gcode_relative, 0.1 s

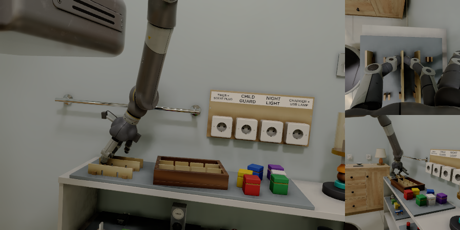R 615 302 50, -4 50 -86, 97 23 9, 2, tips 0 -14 176, 30 124 157, 0 11 179, -30 123 158. Camera -190 -338 323, 90 43 -9, 43 -90 7

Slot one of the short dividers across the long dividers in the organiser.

G91 G1 X-0.4 Y-0.1 Z3.6 A0.0 B0.0 C0.0 S0.0
M100 (thumb) 0.0 9.3 -4.8
M100 (index) 0.0 -4.1 3.2
M100 (middle) 0.0 -13.3 -8.2
M100 (ring) 0.0 -3.6 3.0
